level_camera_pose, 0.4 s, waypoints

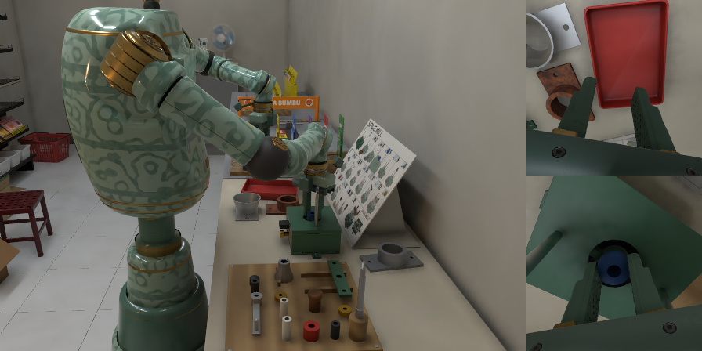R 136 525 1136, 0 100 0, 73 0 -68, 27. L 0 431 1464, 1 100 0, 45 0 89, 36. Base. Camera 1431, 0 34 94, 100 0 0
R534631534500600500573500432027 L500608616501600500545500589036 B500500500

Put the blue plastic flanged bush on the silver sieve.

R534632534500600500573500432038
